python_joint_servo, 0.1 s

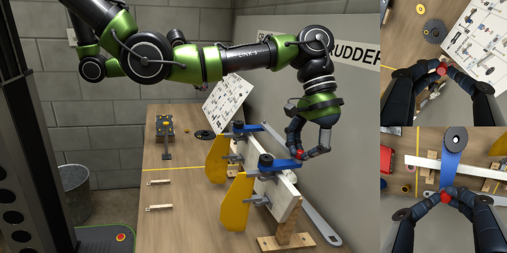R joints 5 41 59 -34 -88 -114, 709 -336 259, -4 5 -100, -26 96 6, 7, tips 0 -12 144, 12 11 146, -12 13 146. L joints -4 1 114 -25 -63 -142, 583 234 261, 32 0 -95, 82 51 27, 8, tips 0 12 145, 12 -15 146, -12 -11 146. Torso joints 777. Base. Camera 376 -754 539, 14 89 -43, 99 -14 3
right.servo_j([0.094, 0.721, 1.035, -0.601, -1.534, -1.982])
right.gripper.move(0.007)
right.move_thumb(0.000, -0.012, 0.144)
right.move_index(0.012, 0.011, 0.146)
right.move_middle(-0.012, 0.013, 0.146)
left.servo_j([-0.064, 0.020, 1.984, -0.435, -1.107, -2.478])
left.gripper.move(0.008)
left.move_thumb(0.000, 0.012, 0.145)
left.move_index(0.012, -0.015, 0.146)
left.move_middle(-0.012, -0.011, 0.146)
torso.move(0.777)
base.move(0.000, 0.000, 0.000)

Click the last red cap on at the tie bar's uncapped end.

right.servo_j([0.093, 0.719, 1.013, -0.602, -1.516, -1.969])
right.gripper.move(0.000)
right.move_thumb(0.000, 0.016, 0.127)
right.move_index(0.012, -0.009, 0.135)
right.move_middle(-0.012, -0.015, 0.131)
left.gripper.move(0.000)
left.move_thumb(0.000, -0.006, 0.136)
left.move_index(0.012, 0.004, 0.138)
left.move_middle(-0.012, 0.002, 0.140)
